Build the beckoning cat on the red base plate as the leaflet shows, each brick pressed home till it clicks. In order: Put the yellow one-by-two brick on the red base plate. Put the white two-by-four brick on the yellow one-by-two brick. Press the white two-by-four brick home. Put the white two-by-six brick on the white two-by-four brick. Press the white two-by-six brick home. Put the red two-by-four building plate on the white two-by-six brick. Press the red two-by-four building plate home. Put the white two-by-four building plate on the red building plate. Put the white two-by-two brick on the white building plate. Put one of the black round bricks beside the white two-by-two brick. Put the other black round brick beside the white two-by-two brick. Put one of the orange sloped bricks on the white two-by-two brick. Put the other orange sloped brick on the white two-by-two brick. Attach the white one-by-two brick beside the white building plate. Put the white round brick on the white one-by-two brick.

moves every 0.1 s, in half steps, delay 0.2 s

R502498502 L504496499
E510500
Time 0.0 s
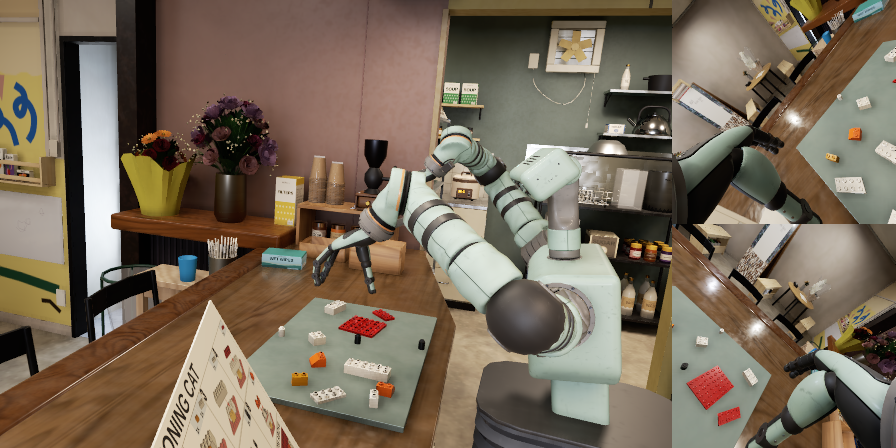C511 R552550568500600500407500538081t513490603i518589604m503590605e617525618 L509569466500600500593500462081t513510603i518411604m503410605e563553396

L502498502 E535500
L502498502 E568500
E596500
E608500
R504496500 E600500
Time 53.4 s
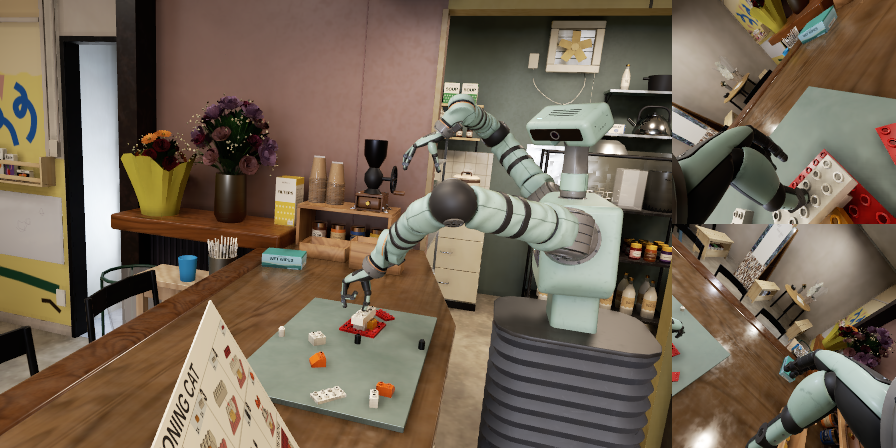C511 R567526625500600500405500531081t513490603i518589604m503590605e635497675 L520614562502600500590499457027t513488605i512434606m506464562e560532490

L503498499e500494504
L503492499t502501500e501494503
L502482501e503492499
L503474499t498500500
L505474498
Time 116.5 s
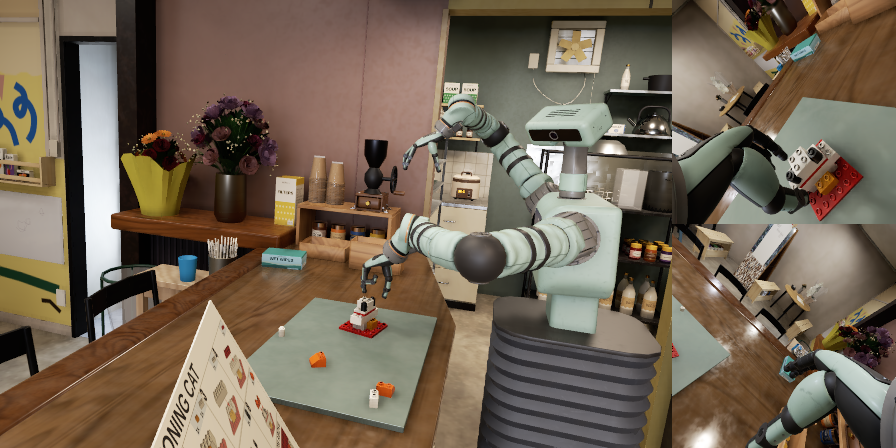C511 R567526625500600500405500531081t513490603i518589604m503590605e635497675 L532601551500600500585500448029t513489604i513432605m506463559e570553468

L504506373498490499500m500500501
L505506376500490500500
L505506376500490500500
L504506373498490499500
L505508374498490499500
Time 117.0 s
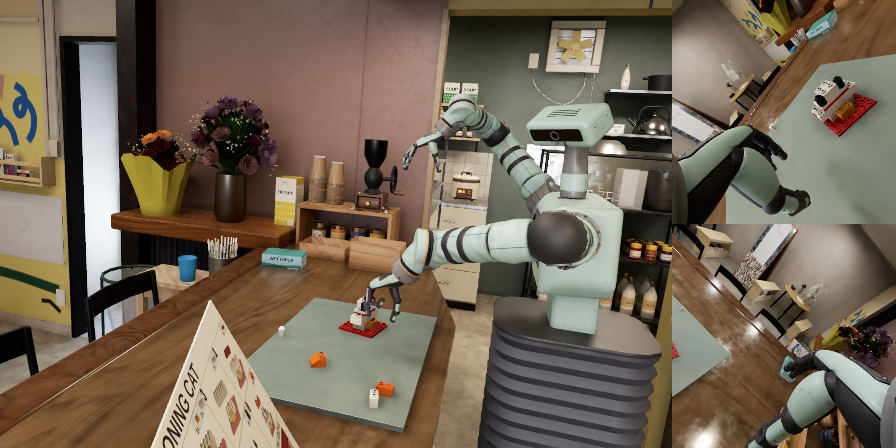C511 R567526624500600500405500531081t513490603i518589604m503590605e635497675 L532603515500600501590501455030t513490604i513431605m505464562e594538449

L505514378500490500500
L502522388500492500500
L502528420498494499500
L504532454
L503530481
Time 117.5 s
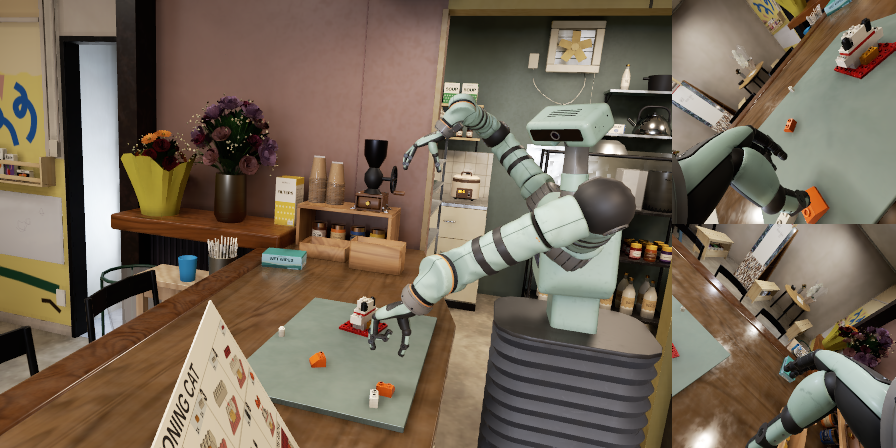C511 R567526624500600500405500531081t513490603i518589604m503590605e635497675 L533608483500600501593500463030t513490604i513431605m505464562e609524447

L502522496
L504512502
L504504502499500502500
L504500502
hold
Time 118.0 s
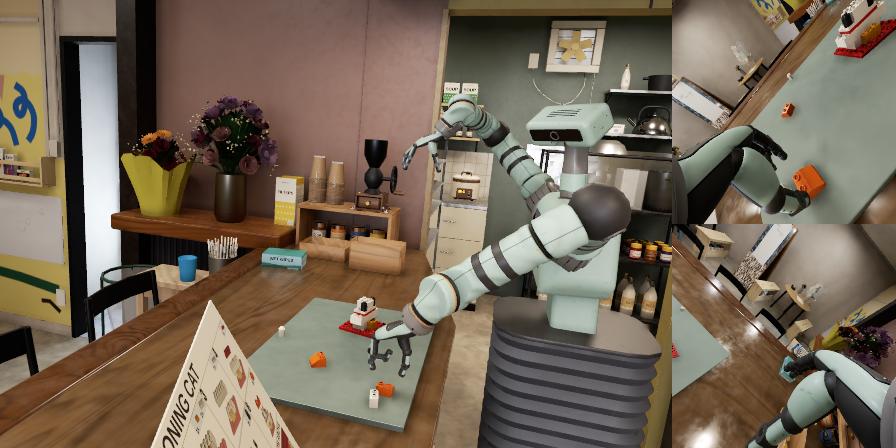C511 R567526624500600500405500531081t513490603i518589604m503590605e635497675 L533615479500600500593500464030t513490604i513431605m505464562e608526447

hold
L501496503
hold
L502500501500498500500
L502510501
L504518502
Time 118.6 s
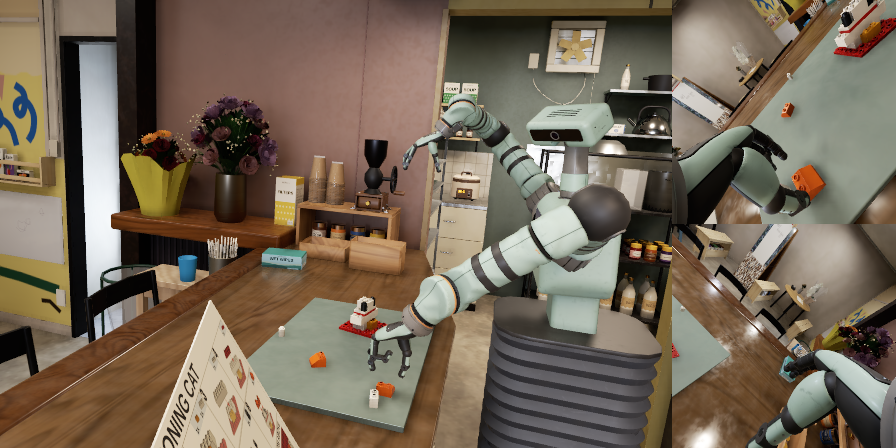C511 R567526624500600500405500531081t513490603i518589604m503590605e635497675 L533615479500600500593500464030t513490604i513431605m505464562e608526447

L504522502500498500500
L502524501
L503520499
L504514502
L504506502
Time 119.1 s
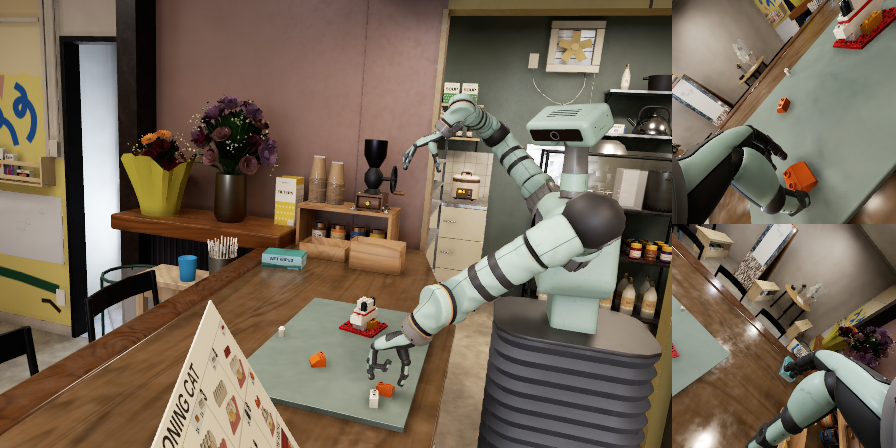C511 R567526624500600500405500531081t513490603i518589604m503590605e635497675 L533621479500600500594500466030t513490604i513431605m505464562e605530446

L502500501
L502498501
hold
hold
L504498502t500494500i500505500
L504500500
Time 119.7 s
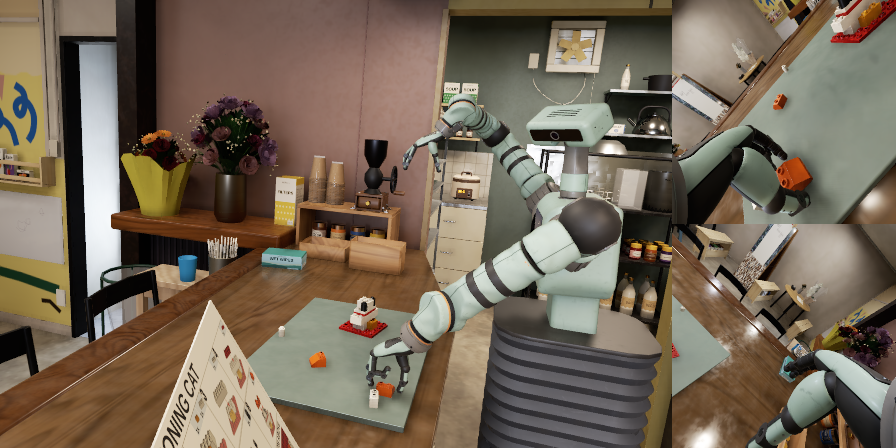C511 R567526624500600500405500531081t513490603i518589604m503590605e635497675 L533624479500600500594500466030t513490604i513431605m505464562e604532446

Li500505500
Lt500496500i500505500
Lt500497500i500505500
Lt500497500i500505500
Lt500496500i500505500
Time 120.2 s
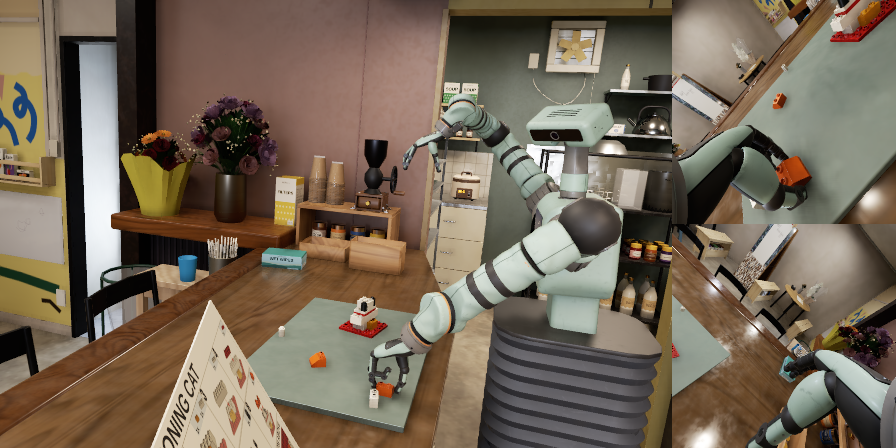C511 R567526624500600500405500531081t513490603i518589604m503590605e635497675 L533624479500600500594500466020t513484604i513438605m505464562e604532446

L504494502t500499500i500503500
L504488502t501489498i502512497m500500499
L503476504t502476493i503524491m500500497
L501452512t503466487i505532485
L499432527500502500500m500500497
L497426562500504500500t503466486i506532485m500500497
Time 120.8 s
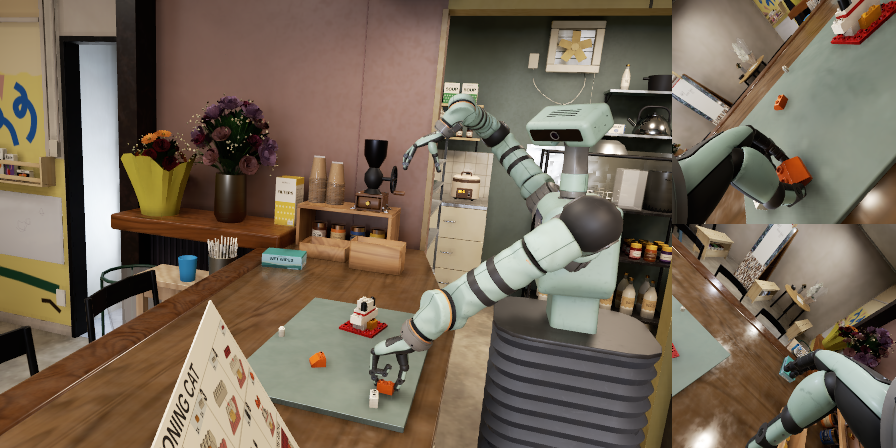C511 R567526624500600500405500531081t513490603i518589604m503590605e635497675 L533622479500600500594500466016t513481604i513443605m505464561e605530446

L493434594500508500500t504466486
L489450614500508500500m500500497
L488466625500508500500
L486472629502510501500e432560514
L488474629502510501500m500500498e420560528
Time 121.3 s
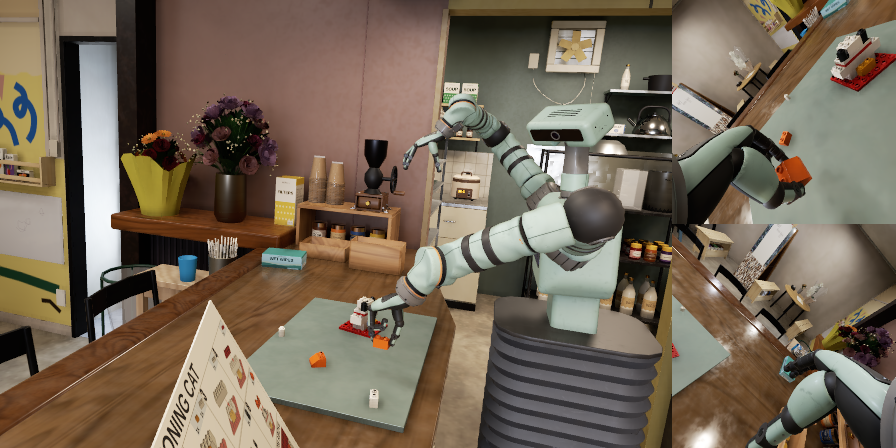C511 R567526624500600500405500531081t513490603i518589604m503590605e635497675 L531605498500600500592500461014t513480604i513443605m505464557e604529447

L488474629500508500500e409560544
L489474628500508500500
L489476628501510503500m500499499
L492484622501510503500
L494494596500506500500
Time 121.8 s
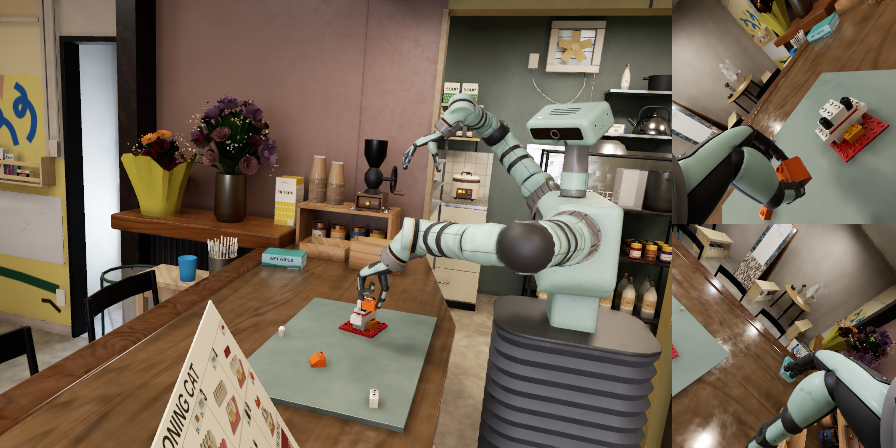C511 R567526624500600500405500531081t513490603i518589604m503590605e635496675 L527599533501600500589499454014t513480604i513443605m505463554e582545457

L496506568500504500500
L497514535
L502516510
L503512499
L504508497
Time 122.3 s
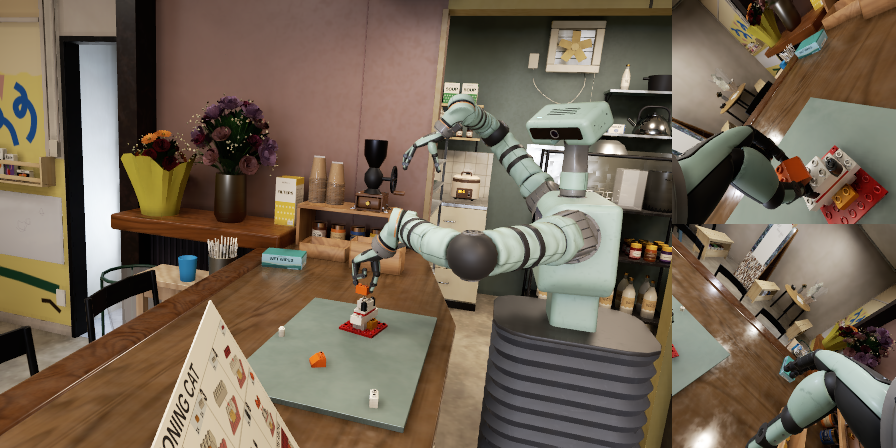C511 R567526625500600500405500531081t513490603i518589604m503590605e635497675 L525599556501600500586499449015t513480604i513443605m505463553e567554473

L503504499
hold
L502498501
hold
hold
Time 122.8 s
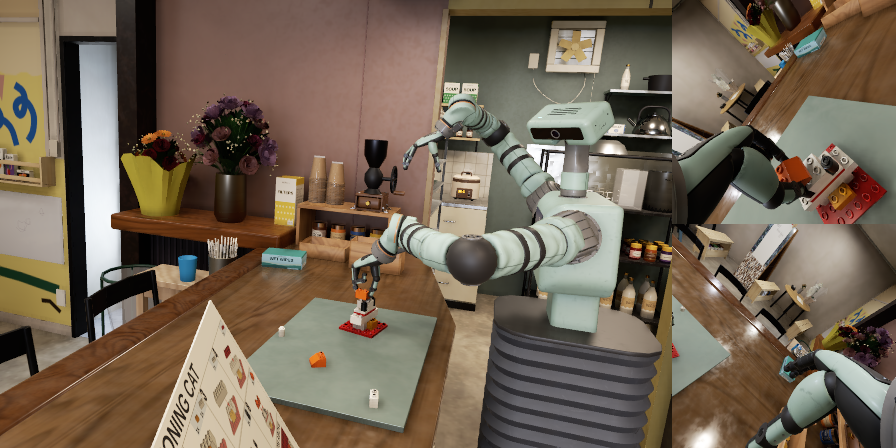C511 R567526624500600500405500531081t513490603i518589604m503590605e636497675 L525602556500600500586500449015t513480604i513443605m505463553e567555473

L503500499
L501504498500498500500
L501504498
L503504499
L502502501
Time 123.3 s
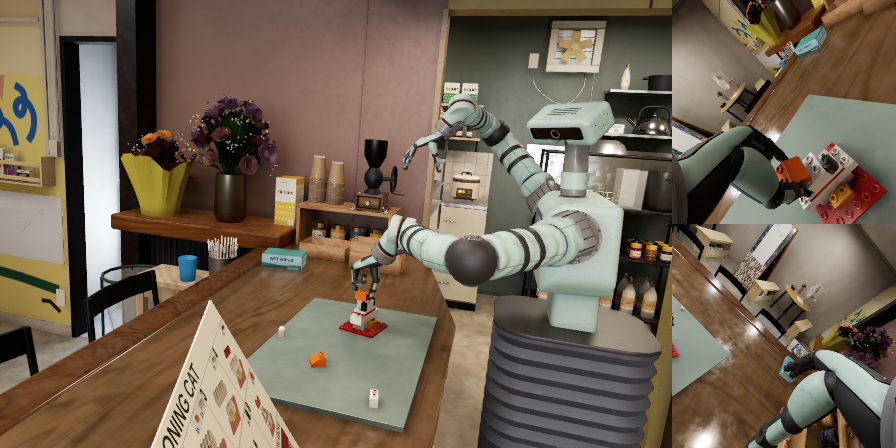C511 R567526624500600500405500531081t513490603i518589604m503590605e636497675 L524603555500600500586500450015t513480604i513443605m505463553e567556473

L502500501
hold
L506498501
L504498500
L502500501
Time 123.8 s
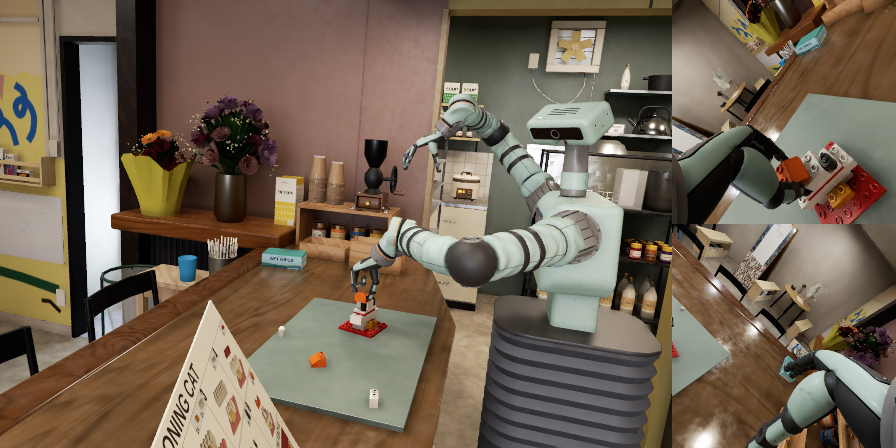C511 R567526624500600500405500531081t513490603i518589604m503590605e635497675 L524604555500600500586500450015t513480604i513443605m505463553e567556473

hold
hold
hold
L503504499
L503510499
L502512501
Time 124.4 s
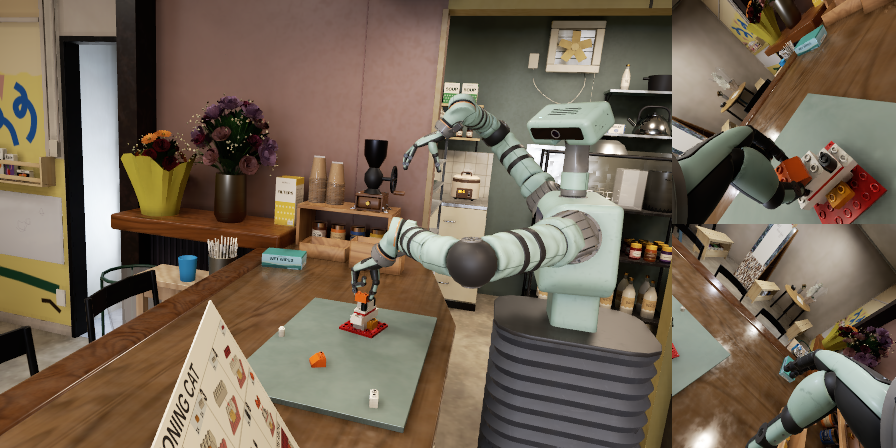C511 R567526624500600500405500531081t513490603i518589604m503590605e635497675 L525604556500600500586500450015t513480604i513443605m505463553e567557473

L502514501
L503512499
L502514501
L500514500500500500500
hold
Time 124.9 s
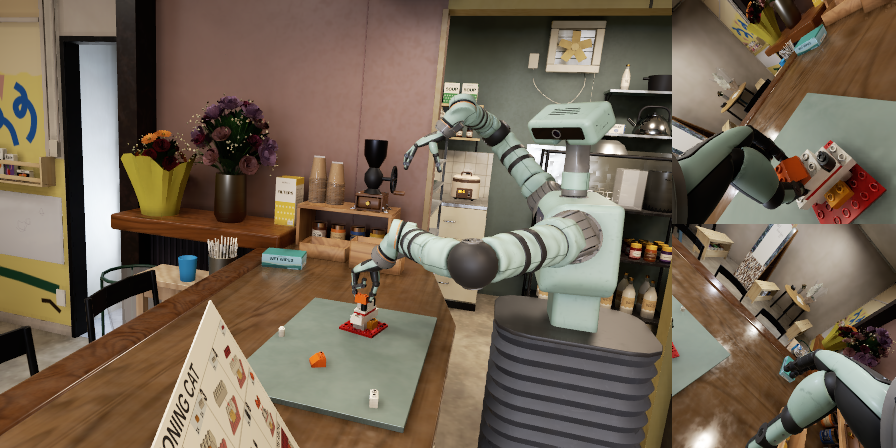C511 R567526624500600500405500531081t513490603i518589604m503590605e635497675 L525605556500600500586500450015t512480604i513443605m505463553e567557473

L501508498
L503500499
hold
hold
L503502499
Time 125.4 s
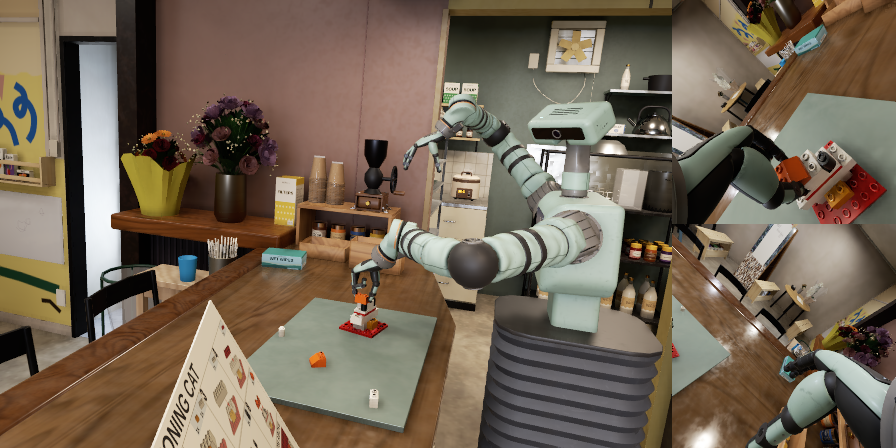C511 R567526625500600500405500531081t513490603i518589604m503590605e635497675 L525605556500600500586500450015t512480604i513443605m505463553e567557473

hold
Lt503474491i504526490
L502500501t501491498i501509498
Lt500501500i501500500
L501500498t500501500i501499500
L503498499t500501500i500498500
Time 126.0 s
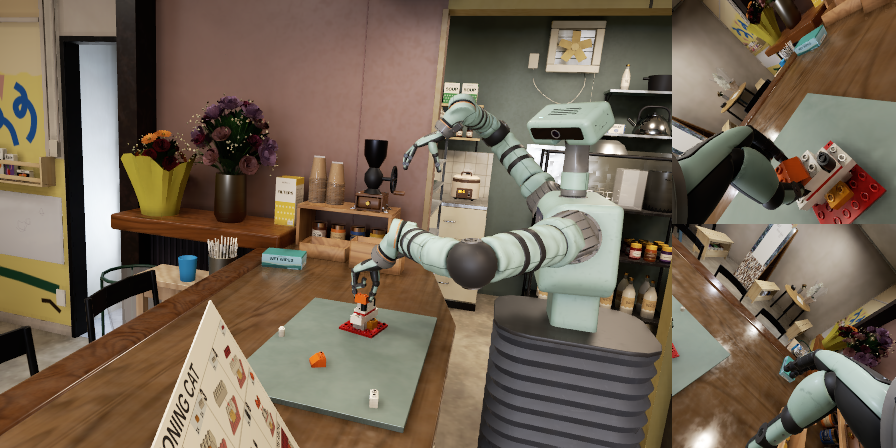C511 R567526625500600500405500531081t513490603i518589604m503590605e635497675 L525605556500600500586500450016t512481604i512442605m505463553e567557473

L503490499t500501500i500498500
L503478499t500506500i500495500m500500501
L502466496t500510500i500490500m500501505
L497460489500506500500t501507500i500493500m500501506
L482468461500520500500m500501506
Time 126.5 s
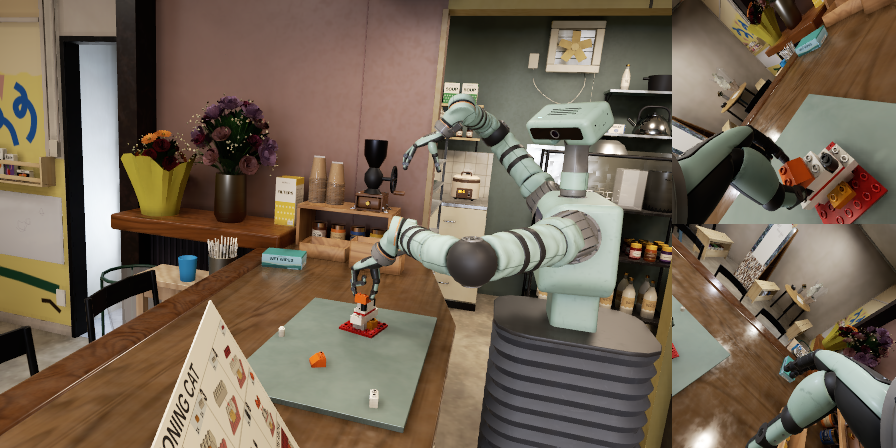C511 R567526624500600500405500531081t513490603i518589604m503590605e635497675 L525603555500600500586500450023t512486604i513437605m505463554e568556472

L465484429500534500500t501500500m500500505
L452502402500546500500t500499500
L444512387500554500500
L442516383499556502500
L441518385499556502500
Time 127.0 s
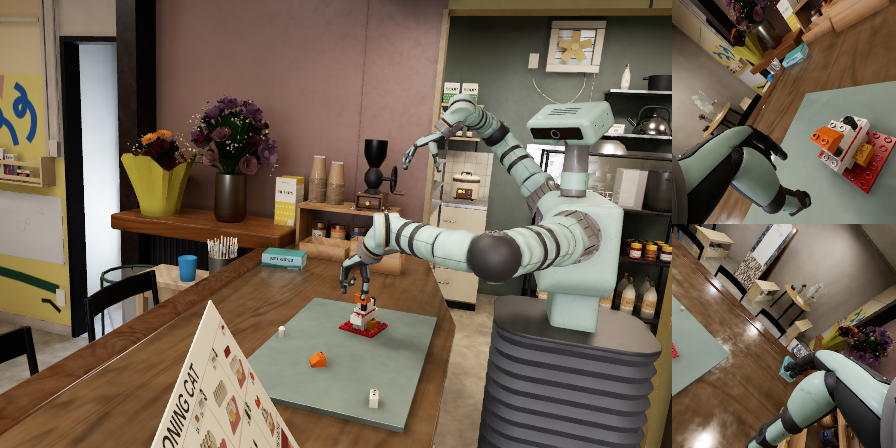C511 R567526624500600500405500531081t513490603i518589604m503590605e636497675 L516599538501600500569499427030t513490604i513432605m505464562e574551463

L442524390499556502500
L450532401499552502500
L467542430499538502500
L484546462497522501500
L496536486497510501500
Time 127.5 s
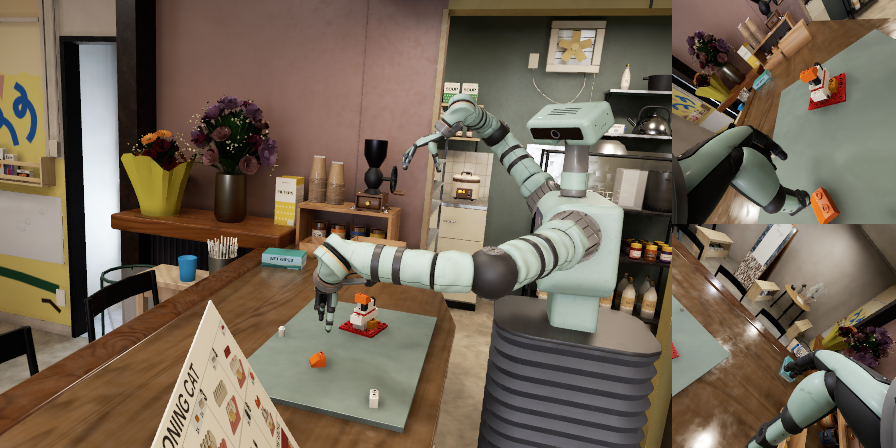C511 R567526624500600500405500531081t513490603i518589604m503590605e635497675 L501605510500600501529501404030t513490604i513432605m505464562e574559464

L501524498
L504514502
L504506502
L504502502
hold
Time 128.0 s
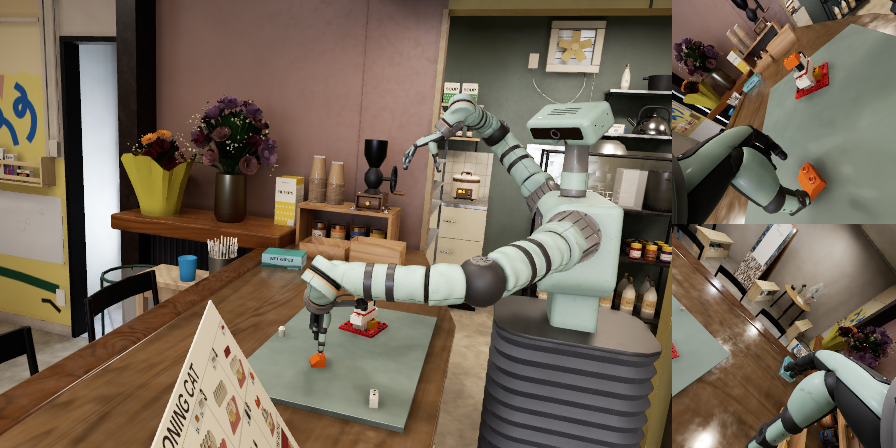C511 R567526624500600500405500531081t513490603i518589604m503590605e636497675 L498615505500600501520501402030t513490604i513432605m505464562e571564469

hold
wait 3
L504494502
hold
hold
hold
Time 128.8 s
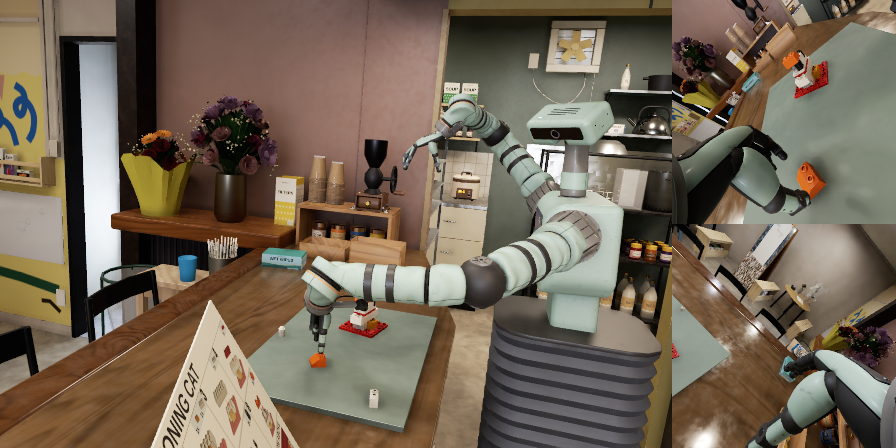C511 R567526624500600500405500531081t513490603i518589604m503590605e636497675 L498615505500600500520500402030t513490604i513432605m505464562e571565469

L504506502
L505516503500498500500
L504522502
L504524502500498500500
L504520502
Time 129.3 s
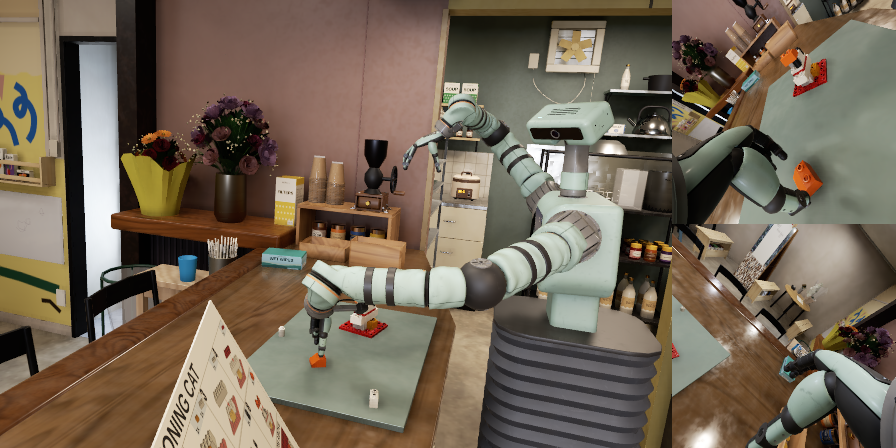C511 R567526624500600500405500531081t513490603i518589604m503590605e636497675 L498617505500600500520500402030t513490604i513432605m505464562e572566469

L504516502
L502510501
L502504501
hold
L504496502
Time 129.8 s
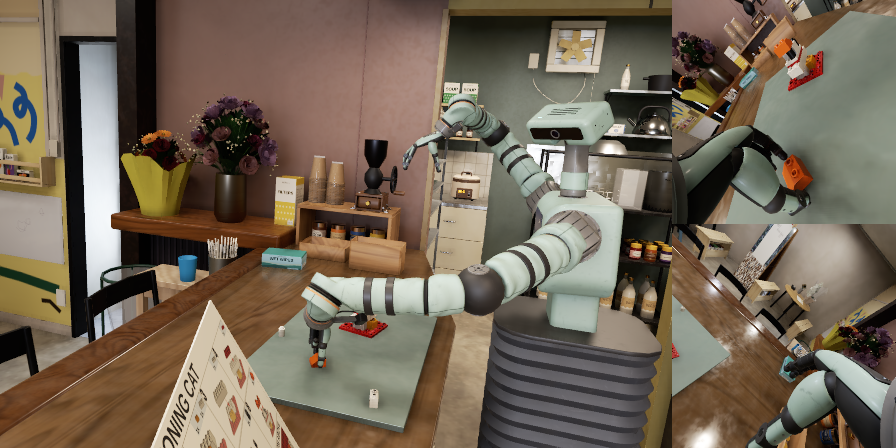C511 R567526624500600500405500531081t513490603i518589604m503590605e636497675 L498623505500600500521500402030t513490604i513432605m505464562e571569470

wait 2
Lt500495500i500505500
L504498502
Lt500495500i500505500
Lt500496500i500505500
L502496501t500496500i500505500
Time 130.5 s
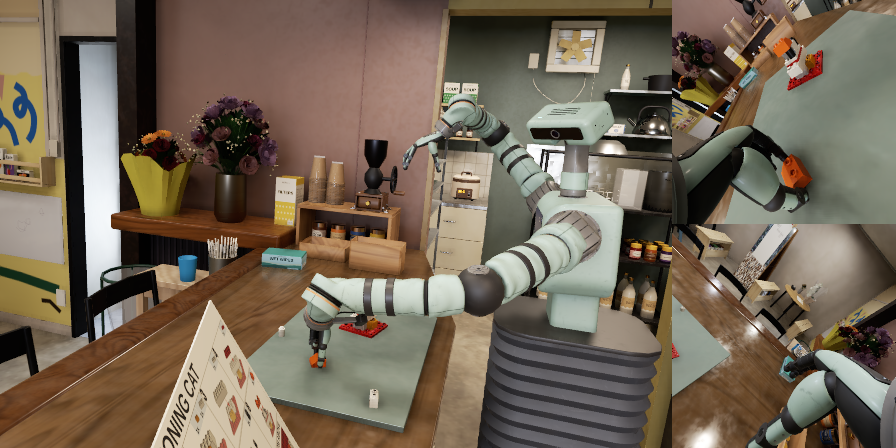C511 R567526624500600500405500531081t513490603i518589604m503590605e636497675 L498624505500600500521500402024t513486604i513436605m505464562e572569470

Lt500496500i500505500
Lt500496500i500505500
L504494502t499500500i500501500
L504488502t500487497i501513497m500500499
L504478502t502475492i503525491m500500497
L506452506500498500500t504466486i505532485
